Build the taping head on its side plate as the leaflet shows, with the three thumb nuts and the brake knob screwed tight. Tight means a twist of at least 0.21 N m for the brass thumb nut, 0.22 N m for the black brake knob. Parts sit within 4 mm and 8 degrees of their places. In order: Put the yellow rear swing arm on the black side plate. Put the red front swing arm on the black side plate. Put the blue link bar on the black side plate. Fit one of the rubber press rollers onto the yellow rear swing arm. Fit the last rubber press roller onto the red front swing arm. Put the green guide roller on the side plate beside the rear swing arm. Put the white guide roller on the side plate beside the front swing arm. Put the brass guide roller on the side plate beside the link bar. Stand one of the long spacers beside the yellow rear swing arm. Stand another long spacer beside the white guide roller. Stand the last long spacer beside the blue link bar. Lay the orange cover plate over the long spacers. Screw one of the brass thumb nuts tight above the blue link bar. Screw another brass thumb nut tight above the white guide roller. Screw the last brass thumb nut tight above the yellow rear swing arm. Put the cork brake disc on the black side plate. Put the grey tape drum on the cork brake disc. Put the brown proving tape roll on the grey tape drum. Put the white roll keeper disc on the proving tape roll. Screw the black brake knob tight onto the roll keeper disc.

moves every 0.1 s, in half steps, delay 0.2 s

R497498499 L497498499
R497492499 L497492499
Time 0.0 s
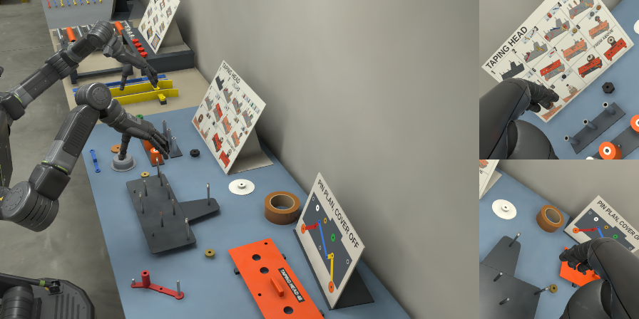C534 R434690536500600500597500524096t515488623i521606624m504606625r487607622l472604602e379684471 L410695654500600500403500476096t515512623i521394624m504394625r487393622l472396602e332689688

R495478498e500490504 L495478498e508500494
R493462499501500497500e499478507 L493462499501500497500e512494489
R493448499e497466508 L495450498e515486485
R495442498e497456511 L495442498e513472482
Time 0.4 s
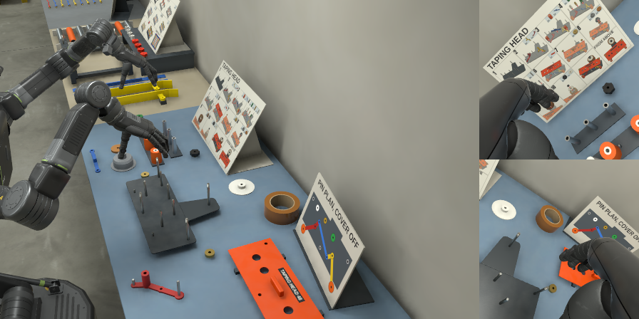C534 R434687535500600500597500524096t515488623i521606624m504606625r487607622l472604602e380683471 L409693654500600500403500476096t515512623i521394624m504394625r487393622l472396602e332688687

R497442499e494450510 L497442499e510464481
R500450500e493450508 L500448500e505464484
R501454502e492454506 L500454500e503466485
R498462501e495460503 L500462500e502470487
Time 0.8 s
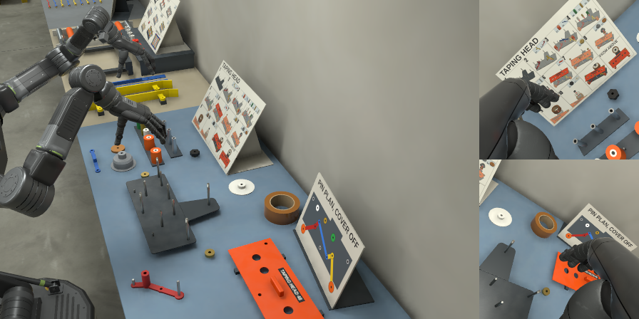C534 R433676535501600500597499524096t515488623i521606624m504606625r487607622l472604602e378675473 L409681654501600500403501476096t515512623i521394624m504394625r487393622l472396602e334683684

R498460501e496460505 L498460501e502468490
R497454499e495454503 L498454501e502464487
R499450498500500500500e494452505 L497450499500500500500e504462487
R499456498e496456505 L500458500e505466488
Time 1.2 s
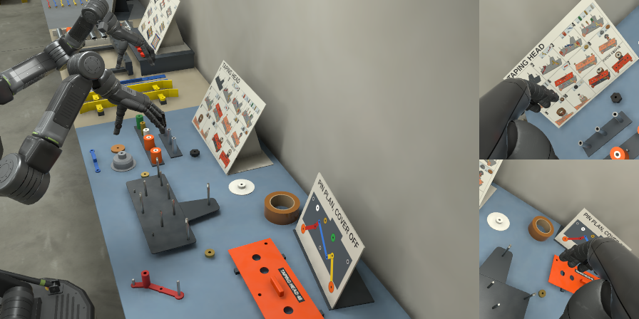C534 R433668536501600500597499524096t515488623i521606624m504606625r487607622l472604602e377666474 L409673654501600500403501476096t515512623i521394624m504394625r487393622l472396602e335677682

R500460500e498460505 L500460500e507468487
R501462502e497460504 L500462500e507472487
R501468502e498464501 L500468500e508480489
Re500476500 Le510494493
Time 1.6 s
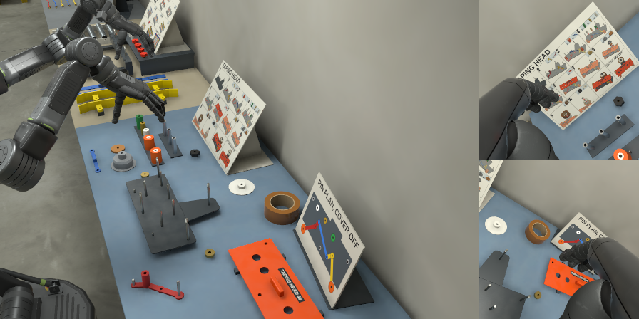C534 R434659535500600500597500524096t515488623i521606624m504606625r487607622l472604602e376657474 L409665654500600500403500476096t515512623i521394624m504394625r487393622l472396602e336670679

R498492501500500500500 L498494501500500500500
R497500499
L497496499
hold
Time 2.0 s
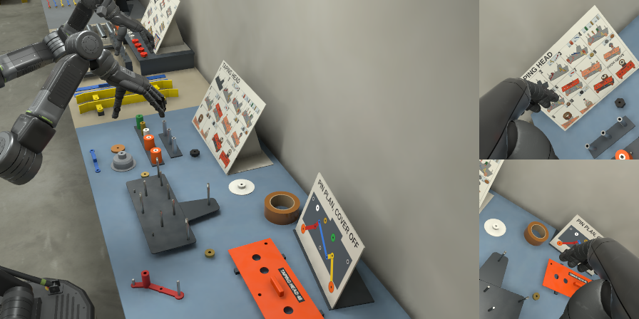C534 R434657536500600500597500524096t515488623i521606624m504606625r487607622l472604602e376652474 L410662654500600500403500476096t515512623i521394624m504394625r487393622l472396602e337668678

hold
B501499500
B504495502
B511486505
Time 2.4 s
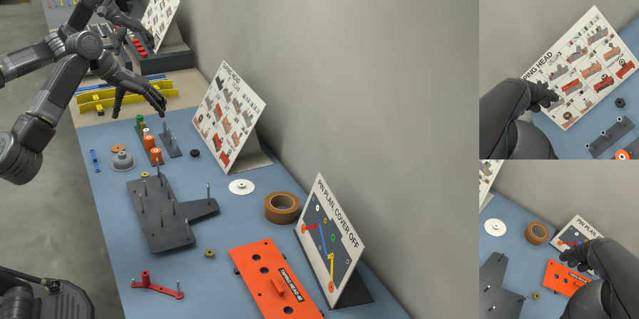C534 R434657536500600500597500524096t515488623i521606624m504606625r487607622l472604602e376652474 L410662654500600500403500476096t515512623i521394624m504394625r487393622l472396602e337668678

B519477509
L508498489501500502500 B526468513
B532461515
B537456517
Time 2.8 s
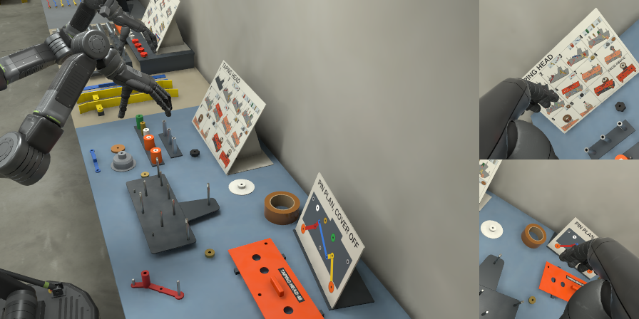C534 R438656535501600500597499525096t515488623i521606624m504606625r487607622l472604602e382652471 L412662653501600500403501475096t515512623i521394624m504394625r487393622l472396602e341668674

B540452519
B542450520
B542450520
L497498499 B540452518
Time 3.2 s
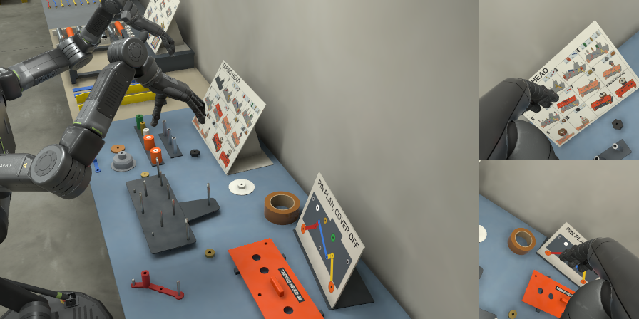C534 R464657526500600500595500531096t515488623i521606624m504606625r487607622l472604602e406653462 L431662643500600500405500469096t515512623i521394624m504394625r487393622l472396602e355667662

B537455517
B534460516
B528466514
B521474510
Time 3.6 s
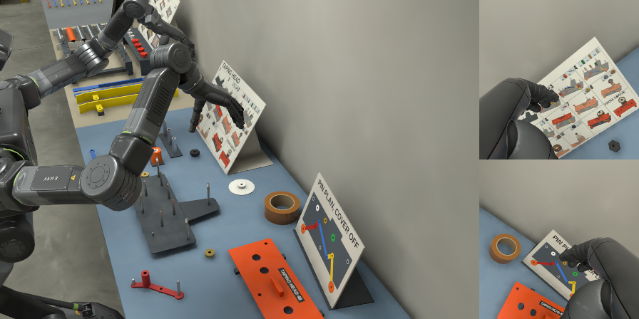C534 R488657520500600500593500536096t515488623i521606624m504606625r487607622l472604602e434652453 L448662634500600500407500464096t515512623i521394624m504394625r487393622l472396602e371667650

B514483506
B507492503
hold
hold
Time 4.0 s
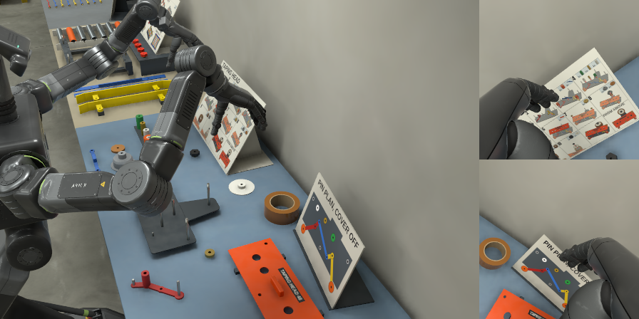C534 R499657518500600500592500538096t515488623i521606624m504606625r487607622l472604602e450652449 L457662631500600500408500462096t515512623i521394624m504394625r487393622l472396602e380668644

hold
hold
hold
hold
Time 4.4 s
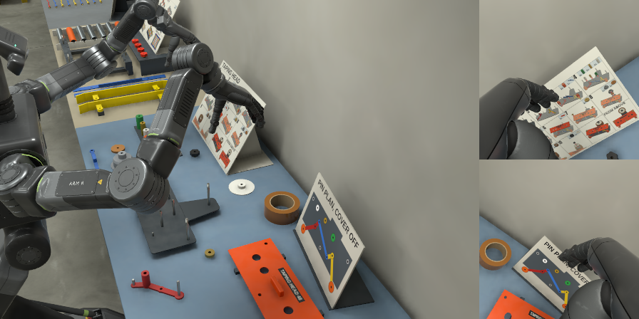C534 R498656519500600500592500539096t515488623i521606624m504606625r487607622l472604602e450652448 L455662632500600500408500461096t515512623i521394624m504394625r487393622l472396602e381668644

hold
L494496501
hold
hold
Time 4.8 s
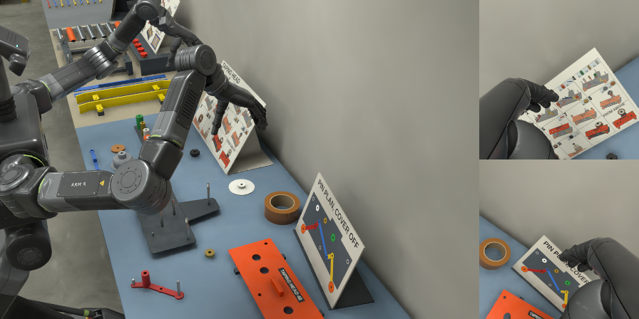C534 R499657518500600500592500539096t515488623i521606624m504606625r487607622l472604602e451652448 L457662632500600500408500461096t515512623i521394624m504394625r487393622l472396602e381667643

hold
hold
R495500503503500501500
R493502508507500505500
R490504512511500508500e501504497
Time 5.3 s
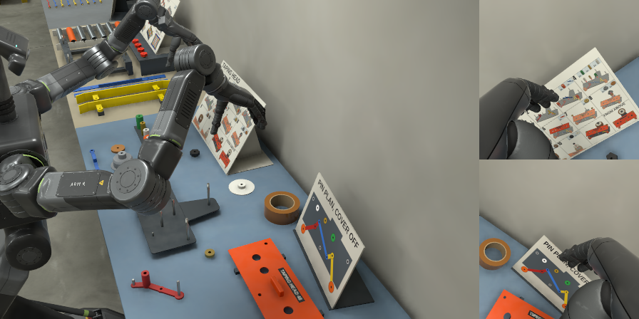C534 R499657518500600500592500539096t515488623i521606624m504606625r487607622l472604602e451652448 L456662632500600500408500461096t515512623i521394624m504394625r487393622l472396602e381667644

R487506518514498510500e499504494
R484508522518498513500e498504492
R480510526523500518500e498506492
R477508530527502522500e496504488
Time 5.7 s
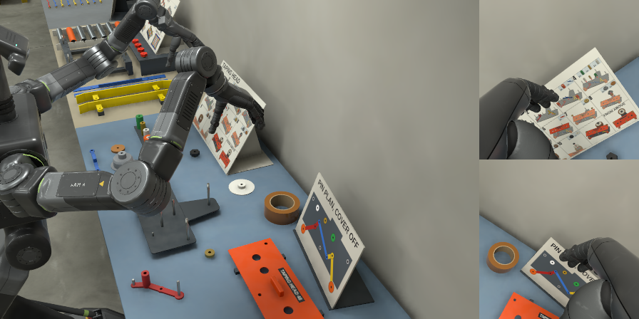C534 R497658521495600507592502539096t515488623i521606624m504606625r487607622l472604602e451653448 L456662632500600500408500461096t515512623i521394624m504394625r487393622l472396602e381667644

R472504533532502526500e499510489
R469502536535502532500e499510489
R466498538539504536500e498510488
R466492538541506540500e496510484
